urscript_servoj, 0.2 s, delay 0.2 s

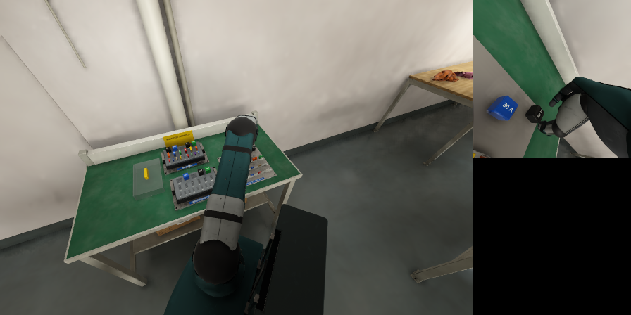R joints 79 61 71 6 -35, 191 -722 870, -30 -23 -92, 61 -79 0, 23, tips 15 21 124, 15 73 126, 6 43 74. Torso joints 665. Base. Head -68 46. Camera -30 98 1618, 26 -64 -72, -93 -38 0
servoj([1.3824, 1.0695, 1.2372, 0.0990, -0.6028])
rq_move(194)
set_thumb([0.015, 0.021, 0.124])
set_index([0.015, 0.073, 0.126])
set_middle([0.006, 0.043, 0.074])
set_torso([0.665])
set_base([0.000, 0.000, 0.0000])
set_head([-1.1845, 0.8038])

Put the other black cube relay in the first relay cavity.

servoj([1.3809, 1.0830, 1.2391, 0.0787, -0.6178])
set_index([0.015, 0.074, 0.125])
set_middle([0.006, 0.044, 0.074])
set_base([0.000, 0.000, 0.0002])
set_head([-1.1824, 0.8036])
